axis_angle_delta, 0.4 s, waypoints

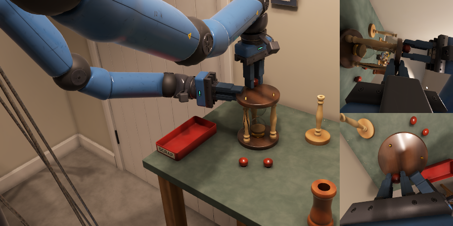R 658 -8 169, 0 0 -100, -100 4 0, 23. L 609 4 146, 45 -89 0, 0 0 100, 13. Base. Camera -96 -718 718, 46 72 -52, 79 -60 -12

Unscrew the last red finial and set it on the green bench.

right position: 0.0 0.0 -0.1; rotation: 0.00 0.00 1.00 50.8; gripper: 0.0
left position: 0.0 0.0 0.0; rotation: -0.30 0.88 -0.36 0.3; gripper: 0.0
base: 0.0 0.0 0.0
